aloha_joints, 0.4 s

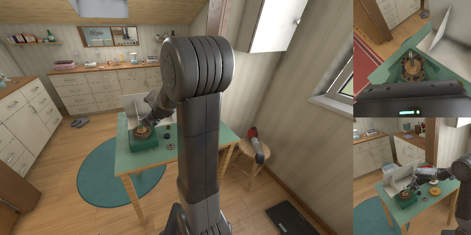R joints -42 22 93 50 37 107, 409 398 160, 11 72 -69, 99 -14 0, 58. Torso joints 394. Base. Camera -86 30 613, 78 26 -57, 32 -95 0
[-0.734, 0.377, 1.617, 0.869, 0.654, 1.867, 0.52, 0.394, 0.000, 0.000, 0.000]

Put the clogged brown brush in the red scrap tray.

[-0.732, 0.385, 1.615, 0.879, 0.654, 1.856, 0.52, 0.394, 0.000, 0.000, 0.000]
